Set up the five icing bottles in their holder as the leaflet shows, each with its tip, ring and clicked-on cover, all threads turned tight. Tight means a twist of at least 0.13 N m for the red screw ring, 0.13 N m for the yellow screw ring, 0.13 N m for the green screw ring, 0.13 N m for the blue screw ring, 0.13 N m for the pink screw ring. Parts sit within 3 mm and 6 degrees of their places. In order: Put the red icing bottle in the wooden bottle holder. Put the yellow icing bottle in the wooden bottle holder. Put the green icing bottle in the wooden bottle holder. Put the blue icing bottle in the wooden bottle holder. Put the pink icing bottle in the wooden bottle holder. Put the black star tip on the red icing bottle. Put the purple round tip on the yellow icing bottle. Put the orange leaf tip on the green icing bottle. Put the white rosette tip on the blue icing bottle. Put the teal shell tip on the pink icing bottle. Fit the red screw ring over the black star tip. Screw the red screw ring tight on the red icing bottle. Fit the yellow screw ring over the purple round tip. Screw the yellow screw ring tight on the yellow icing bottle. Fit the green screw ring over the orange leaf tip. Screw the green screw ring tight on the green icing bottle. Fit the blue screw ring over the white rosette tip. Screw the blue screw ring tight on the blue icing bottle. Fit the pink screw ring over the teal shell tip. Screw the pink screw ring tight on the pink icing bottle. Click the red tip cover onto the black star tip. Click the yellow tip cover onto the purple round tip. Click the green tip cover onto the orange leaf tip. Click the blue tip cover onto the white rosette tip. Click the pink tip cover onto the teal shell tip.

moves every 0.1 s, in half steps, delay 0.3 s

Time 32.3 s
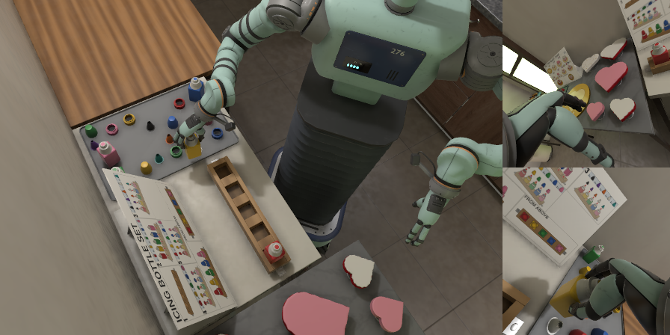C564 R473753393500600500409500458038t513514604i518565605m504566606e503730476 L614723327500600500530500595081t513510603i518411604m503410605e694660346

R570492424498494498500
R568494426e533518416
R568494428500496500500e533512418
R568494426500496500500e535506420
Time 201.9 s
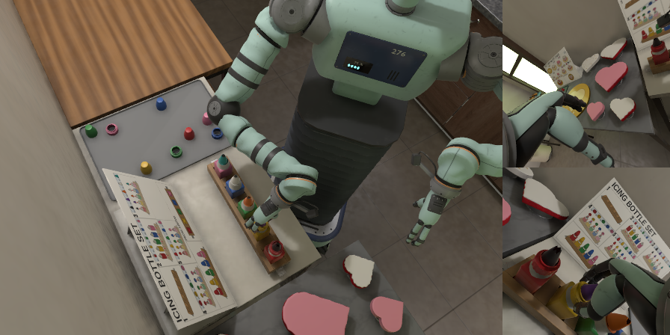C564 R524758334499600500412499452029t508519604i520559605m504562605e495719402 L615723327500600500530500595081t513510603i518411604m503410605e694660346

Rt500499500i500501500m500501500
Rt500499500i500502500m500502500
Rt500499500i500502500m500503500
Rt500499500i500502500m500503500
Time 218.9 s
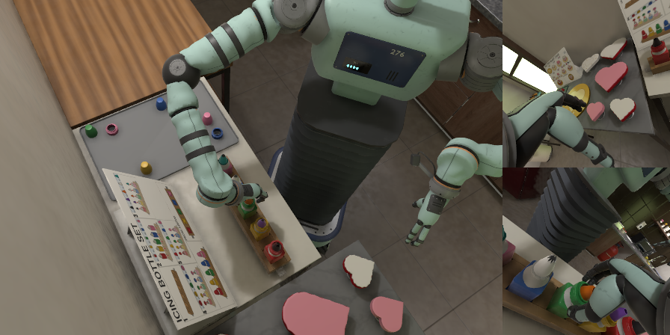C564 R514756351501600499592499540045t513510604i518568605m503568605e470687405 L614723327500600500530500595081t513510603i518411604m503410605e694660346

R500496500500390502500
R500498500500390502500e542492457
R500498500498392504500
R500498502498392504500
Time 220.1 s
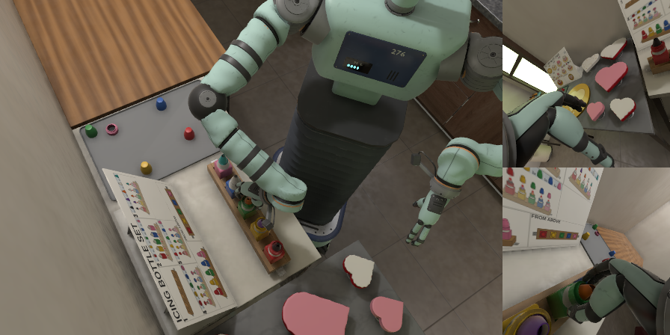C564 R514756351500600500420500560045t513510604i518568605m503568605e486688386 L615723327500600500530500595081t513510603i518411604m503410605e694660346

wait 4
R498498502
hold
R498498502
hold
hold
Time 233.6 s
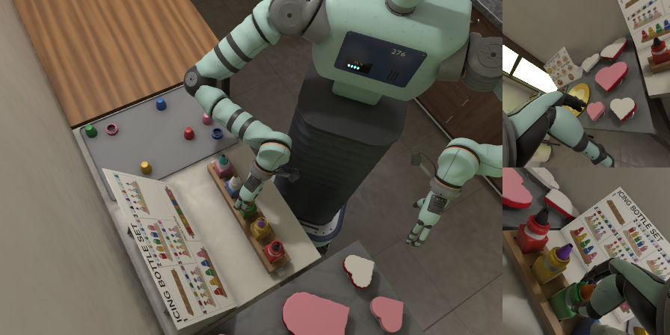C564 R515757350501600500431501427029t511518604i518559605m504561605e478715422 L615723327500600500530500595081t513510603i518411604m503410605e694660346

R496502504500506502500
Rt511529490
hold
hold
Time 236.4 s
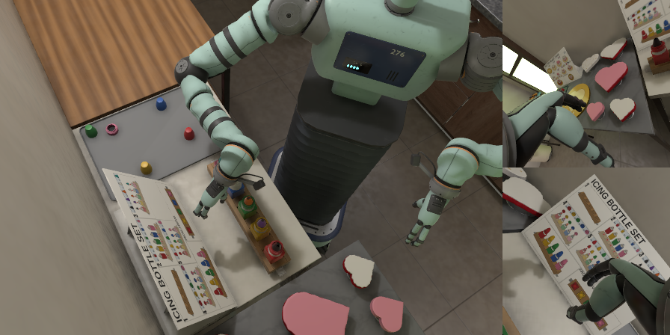C564 R488747342500600501427501432048t513509604i518570605m504570605e472708425 L614723327500600500530500595081t513510603i518411604m503410605e694660346

R494522601500478500500e480446595
R506522602500480500500
R514524601500480500500
R518524599502480498500
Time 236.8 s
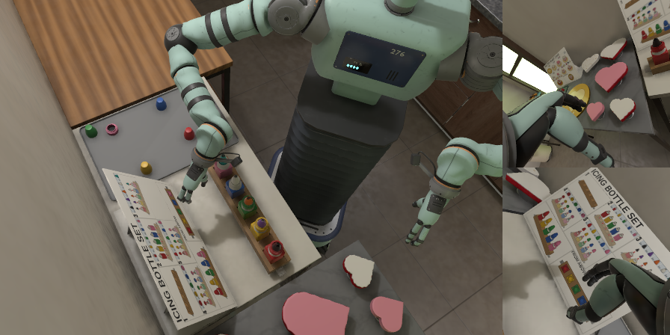C564 R477753357500600499439499421048t513509604i518570605m504570605e465699446 L614723327500600500530500595081t513510603i518411604m503410605e694660346

R522524599502480498500
R524524599500480500500
R524524599500478500500
R524524599502478500500e513452549
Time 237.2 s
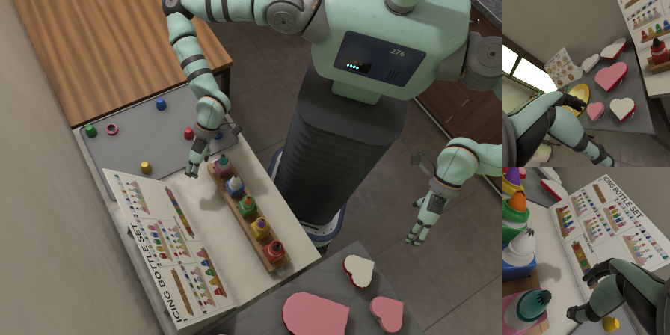C564 R480758380500600499452500412048t513509604i518570605m504570605e463687464 L614723327500600500530500595081t513510603i518411604m503410605e694660346

R524524599502480500500e515458543
R522522595500482500500
R521524579500484500500
R515526555502488500500
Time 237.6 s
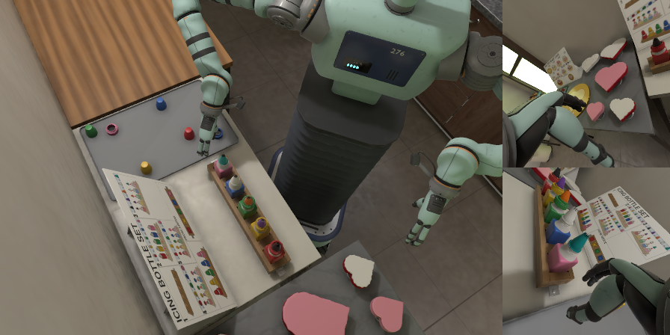C564 R485764401500600500468500405048t513509604i518570605m504570605e466676477 L614723327500600500530500595081t513510603i518411604m503410605e694660346

R508520534502494500500
R503508514500498500500
hold
R500498500
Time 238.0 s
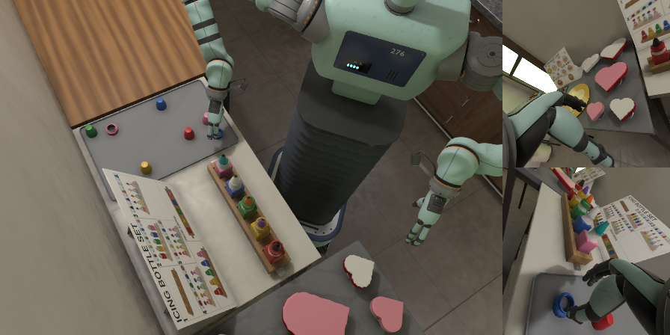C564 R489770418500600500479500402048t513509604i518570605m504570605e471673487 L614723327500600500530500595081t513510603i518411604m503410605e694660346

hold
hold
hold
R502496500
hold
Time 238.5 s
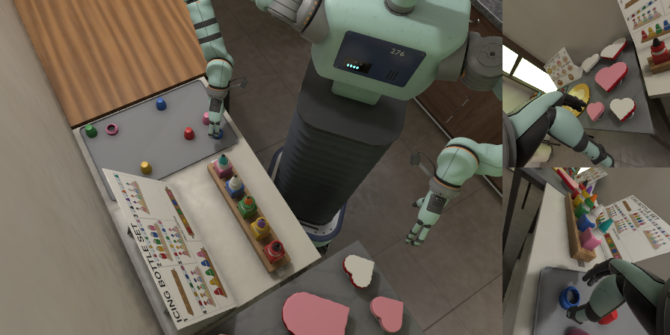C564 R489771420500600500480500402048t513509604i518570605m504570605e472674489 L614723327500600500530500595081t513510603i518411604m503410605e694660346

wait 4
R502512500
R502526498
R502528498
R500526500
R500520502
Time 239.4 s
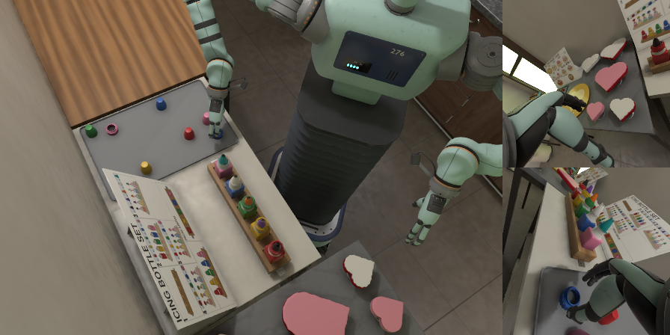C564 R490773420500600500480500402048t513509604i518570605m504570605e472675489 L614723327500600500530500595081t513510603i518411604m503410605e694660346

R502510502
R502502500
hold
R500498500
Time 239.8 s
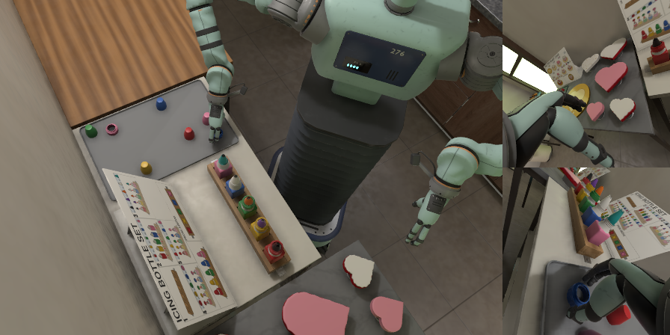C564 R490779420500600500480500402048t513509604i518570605m504570605e474682489 L614723327500600500530500595081t513510603i518411604m503410605e694660346

hold
Rt500503500i500497500m500497500
Rt500509500i500492500m500492500
Rt500512500i500488500m500488500
Rt500511500i500489500m500489500
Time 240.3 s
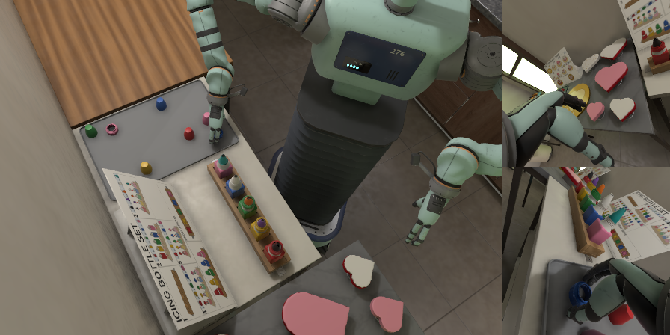C564 R490780420500600500480500402048t513509604i518570605m504570605e474683489 L614723327500600500530500595081t513510603i518411604m503410605e694660346

Rt500506499i500496499m500499499
Rt501517496i499491497m500498498
Rt503528491i499485495m500494497
Rt503528491i499482495m500492498
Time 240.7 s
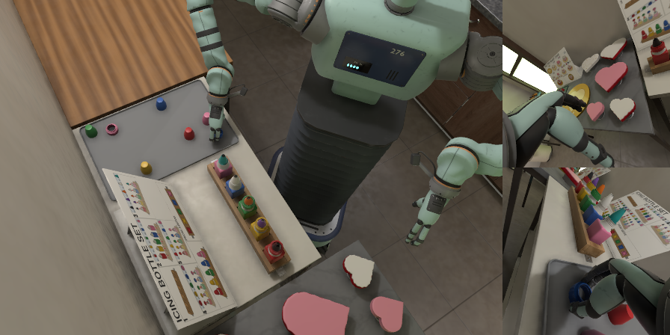C564 R490780420500600500480500402032t513516605i518561606m503560606e474683489 L614723327500600500530500595081t513510603i518411604m503410605e694660346

R502492500t503528490i499480494m501489497
R502470498500498502500
R497446490
R494434470500492500500e468436460
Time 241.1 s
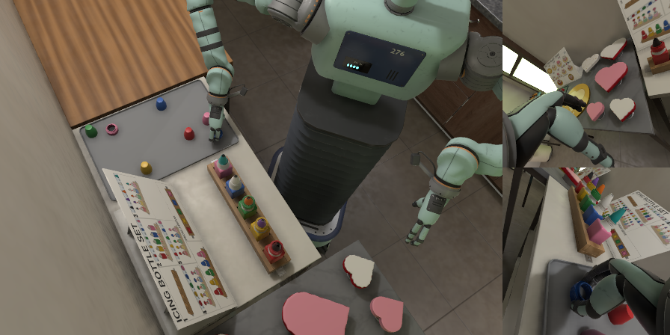C564 R490780420500600500480500402030t513519604i518561605m503562605e474683489 L614723327500600500530500595081t513510603i518411604m503410605e694660346

R491432446500486500500e460434434
R488434431500484500500
R489436425500482500500
R491436424500482500500
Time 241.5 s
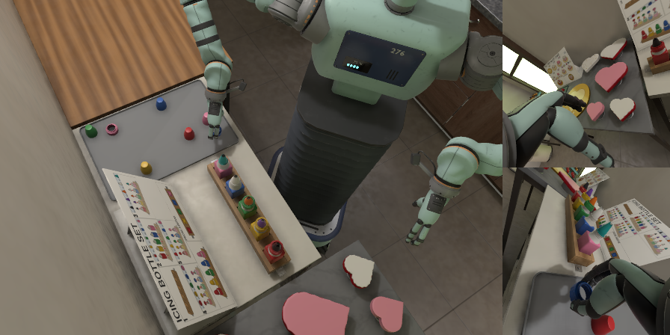C564 R489768415500600500485500401030t513519604i517561605m503561605e470673485 L614723327500600500530500595081t513510603i518411604m503410605e694660346

R495436424500482498500
R499436424500482498500
R501438422498482500500
R513450415498480500500
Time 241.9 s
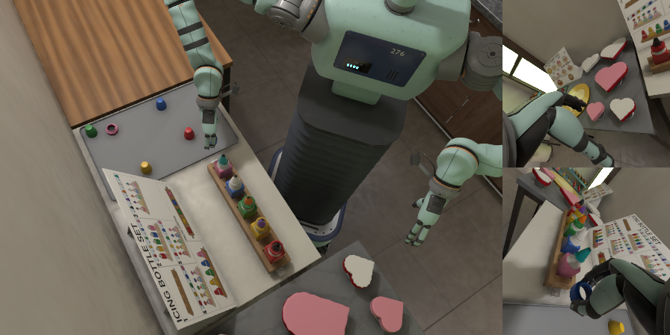C564 R486755398500600501498501400030t513519604i517561605m503562605e463660469 L614723327500600500530500595081t513510603i518411604m503410605e694660346

R527464414500478500500
R547474421500478500500
R564480434498478500500
R570488458498480500500
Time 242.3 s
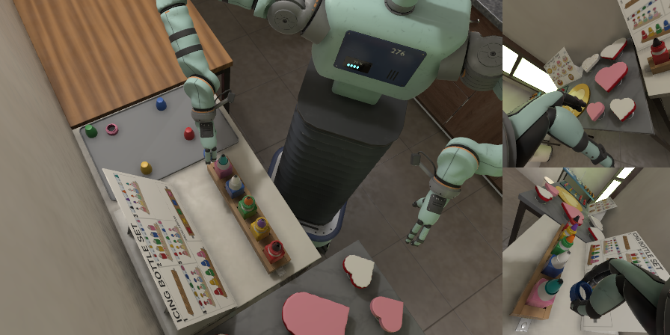C564 R487743380500600500513500401030t513519604i517561605m503561605e461658461 L614723327500600500530500595081t513510603i518411604m503410605e694660346

R565498482498484500500
R544512495498490498500
R524524501500488498500
R510518503500466500500
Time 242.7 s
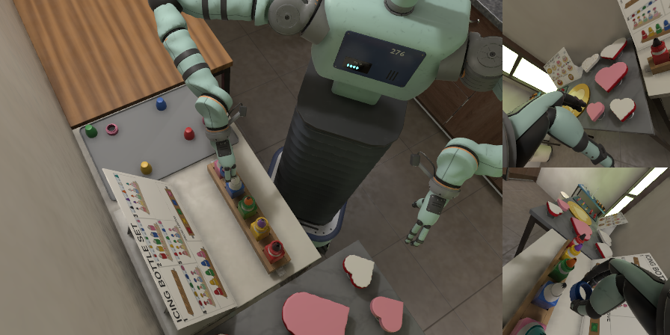C564 R501741367499600500529501404030t513519604i517561605m503561605e458672450 L614723327500600500530500595081t513510603i518411604m503410605e694660346

R502504502500442500500
R498498500500432500500
R498496498500434500500
R502494500500458498500
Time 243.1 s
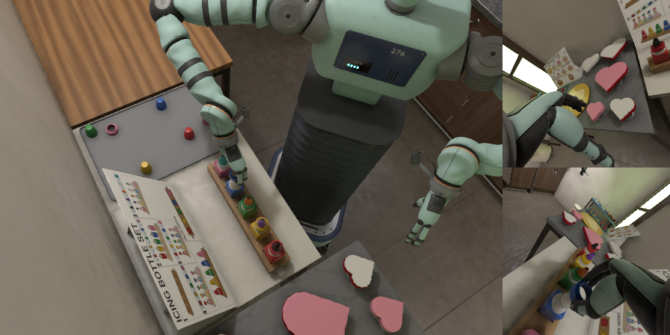C564 R505745367500600500548501412030t513519604i517561605m503561605e459677447 L614723327500600500530500595081t513510603i518411604m503410605e694660346

Rt501528490
hold
hold
hold
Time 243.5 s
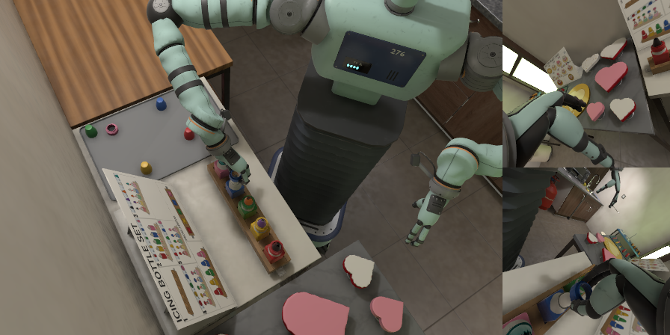C564 R505744366500600500577500437030t513519604i517561605m503562605e458675442 L614723327500600500530500595081t513510603i518411604m503410605e694660346

hold
hold
hold
hold
hold
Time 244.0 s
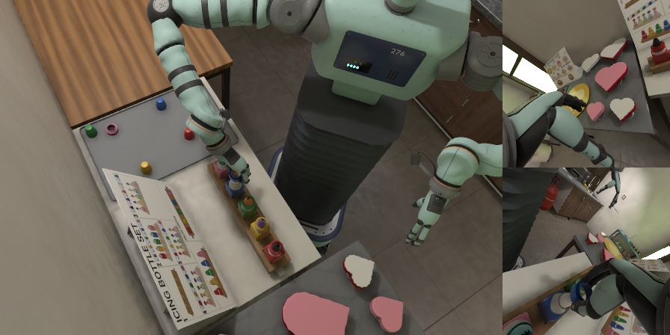C564 R505744367500600500577500437030t512519604i517561605m503562605e458675442 L614723327500600500530500595081t513510603i518411604m503410605e694660346

hold
R502498504
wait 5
Rt504528490
hold
hold
R500510504
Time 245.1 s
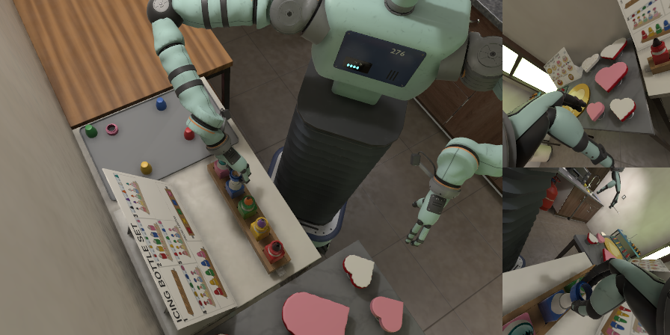C564 R505745367500600500577500436030t512519604i517561605m503562605e458675442 L614723327500600500530500595081t513510603i518411604m503410605e694660346

R498524506
R498528506
R500528504
R500526502
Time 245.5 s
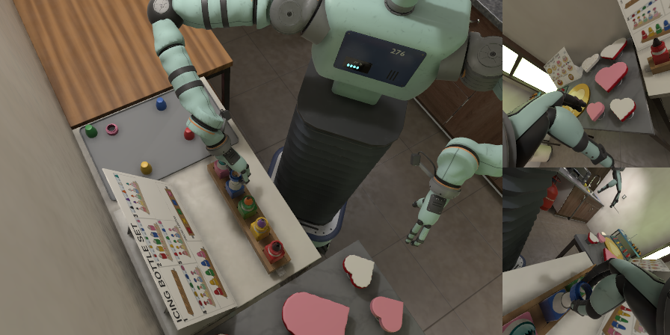C564 R505747367500600500577500437030t513519604i517561605m503562605e458676442 L614723327500600500530500595081t513510603i518411604m503410605e694660346

R502520500
R502514502
R502510502
R502504502
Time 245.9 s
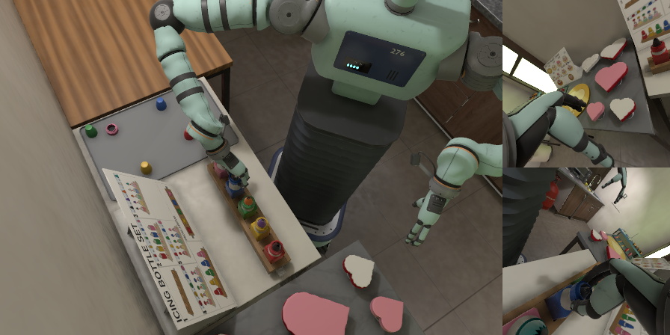C564 R505753367500600500577500437030t513519604i517561605m503562605e459680442 L614723327500600500530500595081t513510603i518411604m503410605e694660346

hold
R500498502
hold
hold
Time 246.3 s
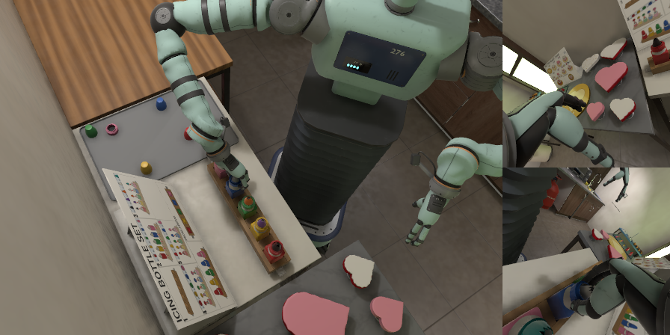C564 R505755367500600500577500436030t513519604i517561605m503562605e459682441 L614723327500600500530500595081t513510603i518411604m503410605e694660346

R500500502
R500502502500506502500
R502502502500538502500e501504514
R504500502500572500500
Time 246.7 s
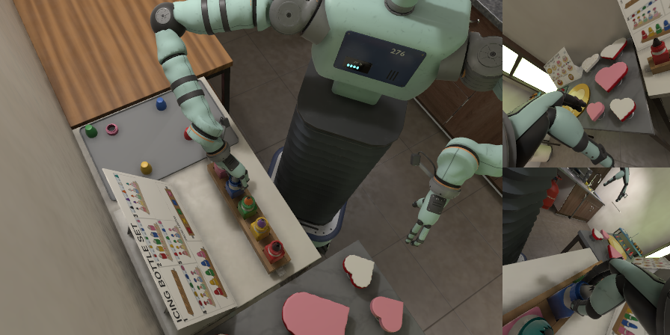C564 R505756367500600500577500437030t513519604i517561605m503562605e459682441 L614723327500600500530500595081t513510603i518411604m503410605e694660346

R504500504500590500500
R504500502500594500500
R502500498498598500500
R502498498498598502500
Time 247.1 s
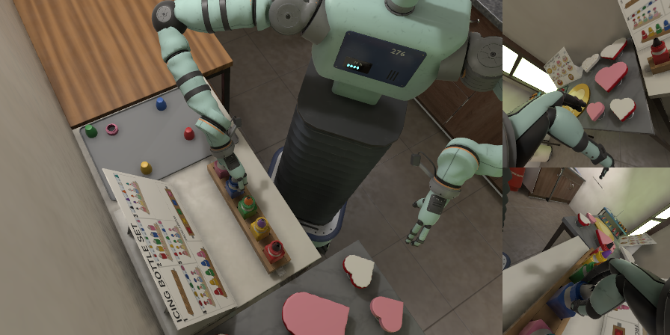C564 R505756367500600501549501413030t512519604i517561605m503562605e460683445 L614723327500600500530500595081t513510603i518411604m503410605e694660346

R500498498498598502500
R500500498498598502500
R502500500500598502500
R502498500500596502500e618626465
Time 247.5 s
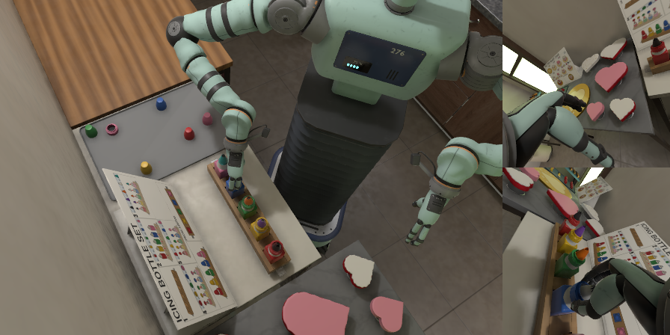C564 R506756367501600501478501402030t512519604i517561605m503562605e466701450 L614723327500600500530500595081t513510603i518411604m503410605e694660346

R500498498500596504500
R500498498500592504500
R502500502502560502500
hold
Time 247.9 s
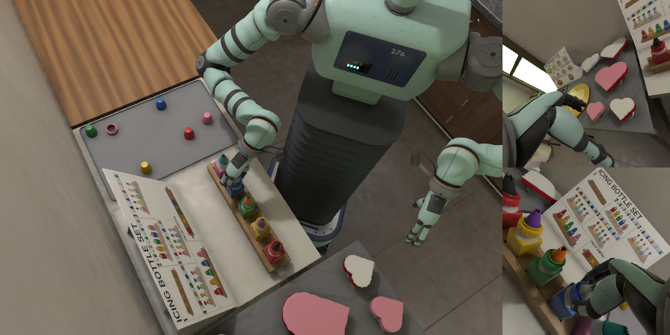C564 R505756366501600499418501442030t512519604i517561605m503562605e484726445 L614723327500600500530500595081t513510603i518411604m503410605e694660346

hold
hold
Rt501516496i500489498m500494499
Rt500502500i500499500m500499500
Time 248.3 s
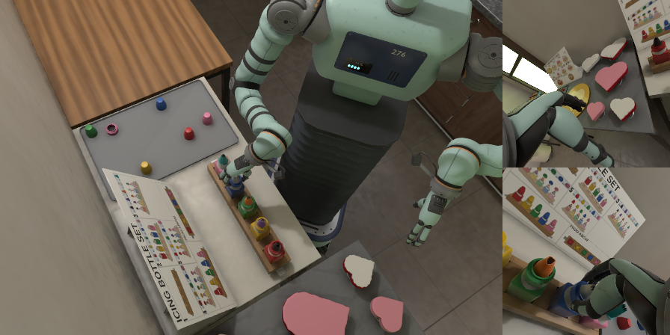C564 R506756366500600500403500474030t512519604i518561605m503562605e509740439 L615723327500600500530500595081t513510603i518411604m503410605e694660346

Rt500499500i500501500m500501500
Rt500499500i499501500m500502500
Rt500499500i500502500m500502500
Rt500498500i500502500m500502500
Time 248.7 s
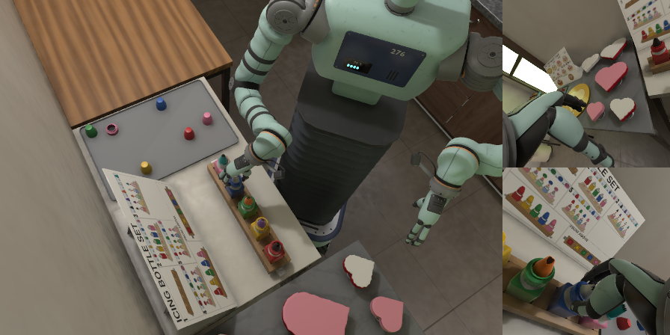C564 R505756366500600500403500474032t512517605i518562605m503562605e510740439 L614723327500600500530500595081t513510603i518411604m503410605e694660346

Rt501491500i500507500m501507500
Rt501493500i500506500m500506500
Rt501496500i500503500m500502500
Ri500499500
R498496500500480500500
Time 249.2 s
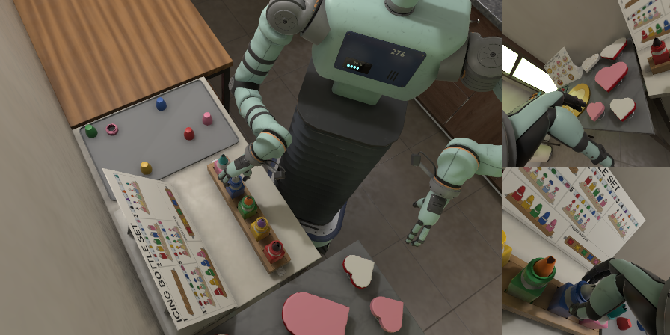C564 R505757366500600500403500474043t512512605i518568605m503568605e510740439 L614723327500600500530500595081t513510603i518411604m503410605e694660346

R498494500498438500500
R498496504500404500500
R496498508502392498500
R498496508502390496500
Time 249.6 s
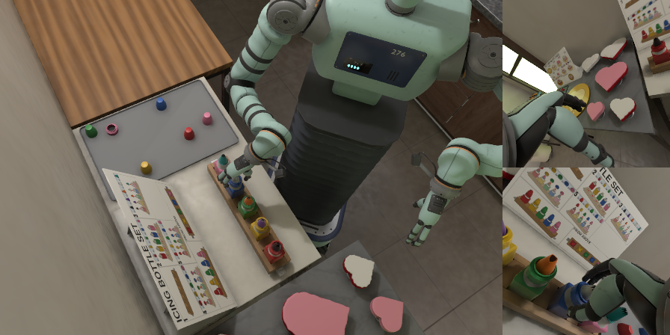C564 R506756366500600500407500462046t513510605i518568605m503569605e506739440 L615723327500600500530500595081t513510603i518411604m503410605e694660346

R500494506500390496500
R502494504500390498500
R504496504500390498500
R502496502500394496500
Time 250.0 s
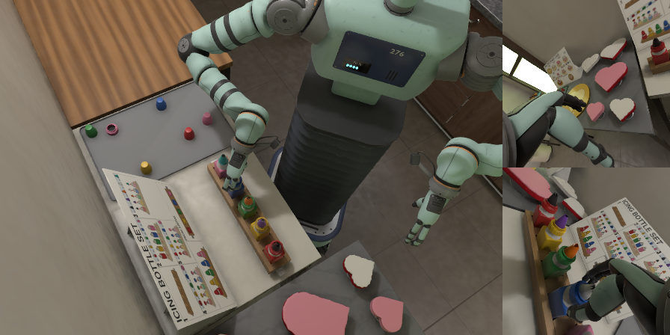C564 R505757367499600501464501407046t513510605i518568605m503569605e473713448 L614723327500600500530500595081t513510603i518411604m503410605e694660346

R496494500500404496500e473406454
R494494500500412496500
R494494500500412498500
R498494500500406498500
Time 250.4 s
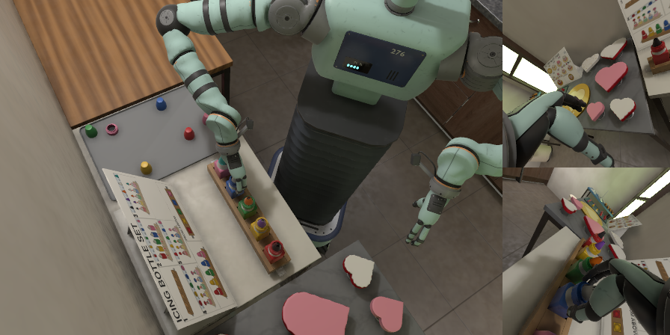C564 R506757367498600501543502410046t513510605i518568605m503569605e461689447 L614723327500600500530500595081t513510603i518411604m503410605e694660346

R502494500500398496500
R502496500500394496500
R502496500500392498500
R502496500500390500500
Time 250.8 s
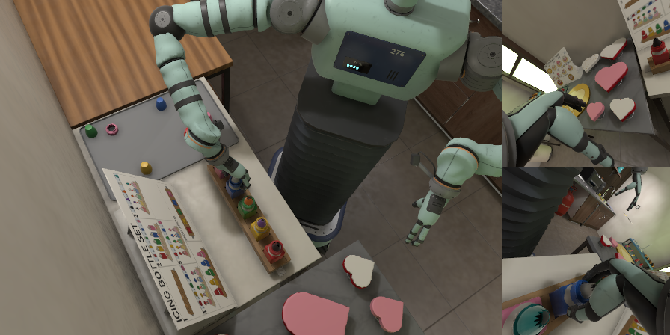C564 R504756367498600500591502458046t513510605i518568605m503569605e459681438 L614723327500600500530500595081t513510603i518411604m503410605e694660346

R502496498502390500500
R502496500502390502500
R502496500500390502500
R502496500500392502500e532494430
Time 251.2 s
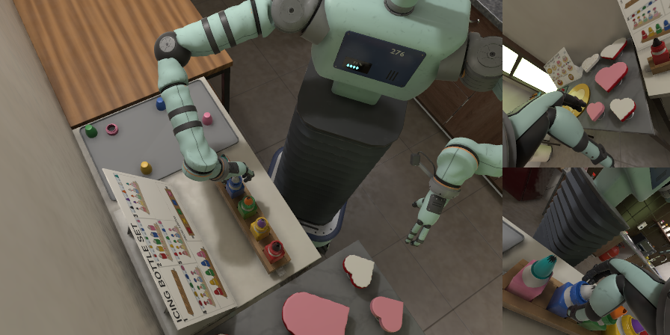C564 R504756367501600499592500539046t513510605i518568605m503569605e463687423 L614723327500600500530500595081t513510603i518411604m503410605e694660346

R502496500500392502500
R500496500500390502500e529490448
R502496500500390502500
R502496500500392502500
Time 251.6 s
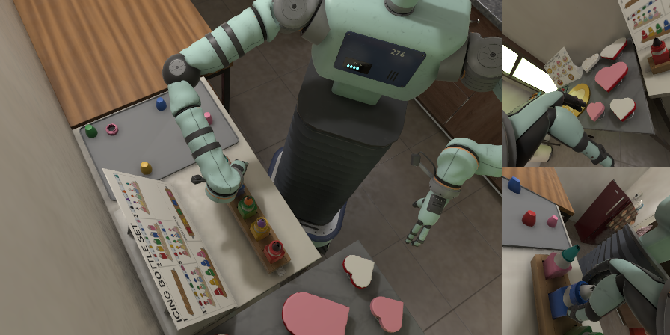C564 R504756367501600499534500594046t513510605i518568605m503569605e470688407 L614723327500600500530500595081t513510603i518411604m503410605e694660346

R502498500500392502500
R502498500500392502500e504506496
R502498502500424500500
R502496502500470500500
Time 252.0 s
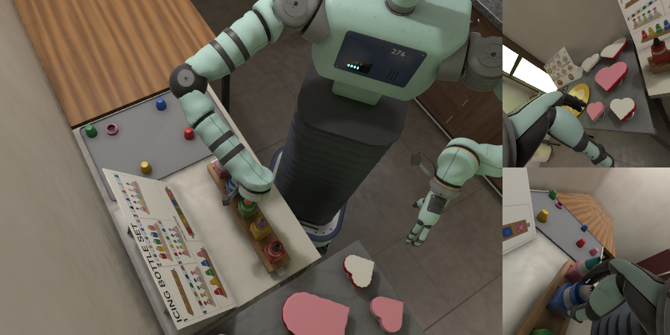C564 R504756366501600500453500589046t513510605i518568605m503569605e474687399 L614723327500600500530500595081t513510603i518411604m503410605e694660346

hold
hold
hold
R500498502
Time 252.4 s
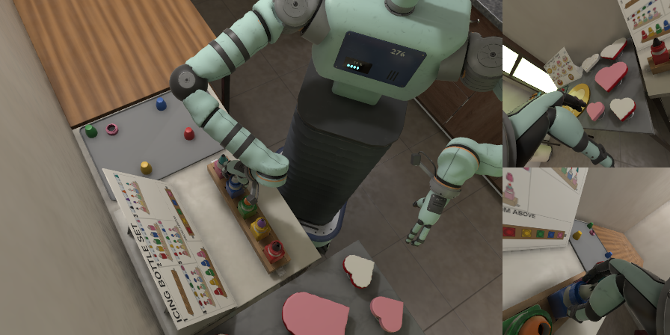C564 R505756366500600500420500560046t513510605i518568605m503569605e474688399 L615723327500600500530500595081t513510603i518411604m503410605e694660346

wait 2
Rt500503500i500497500m500497500
Rt500509500i500492500m500492500
Rt500512500i500488500m500488500
Rt500502500i500498500m500499500
Rt500510498i500494498m500498499
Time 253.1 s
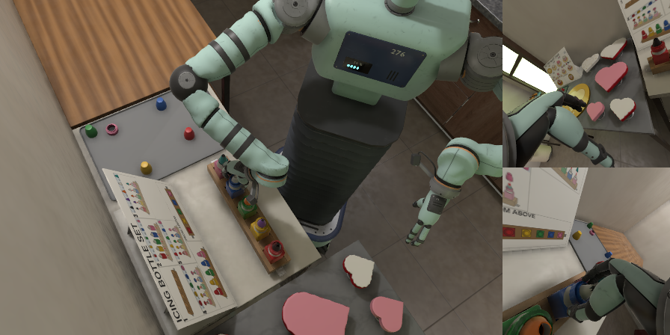C564 R505756366500600500420500560043t513511605i518566605m503567605e474688399 L614723327500600500530500595081t513510603i518411604m503410605e694660346

Rt501521494i499487496m501495497
R500498502500508500500t502528491i499482495m501491497
R500498502500546500500
R500500504500586500500t503528490i499480494m500488497
